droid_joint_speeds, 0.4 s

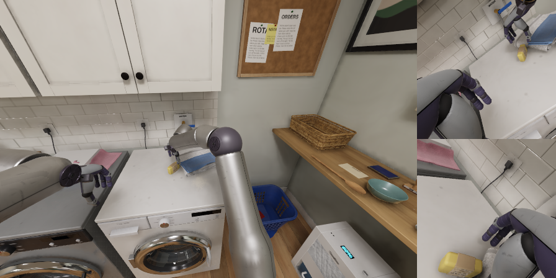R joints 6 31 89 -45 23 31, 648 -385 100, 4 0 -100, 99 -14 4, 71, tips 16 8 137, 26 95 138, 6 96 138, -16 96 133. L joints -38 28 91 -25 38 14, 526 -27 213, 0 0 -100, -82 58 0, 61, tips 17 -13 137, 26 -89 138, 5 -90 138, -15 -90 134. Camera 34 -64 619, 61 -61 -51, -70 -71 0

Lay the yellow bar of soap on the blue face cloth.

[0.01, 0.18, -0.41, 1.10, 0.14, -1.50, 0.33, 0.000, 0.000, 0.000, 0.000, 0.000, 0.000, 0.000, 0.000, 0.000, 0.000, 0.000, 0.000, 0.00, 0.00, 0.00, 0.00, 0.00, 0.00, 0.42, 0.000, 0.000, 0.000, 0.000, 0.000, 0.000, 0.000, 0.000, 0.000, 0.000, 0.000, 0.000]
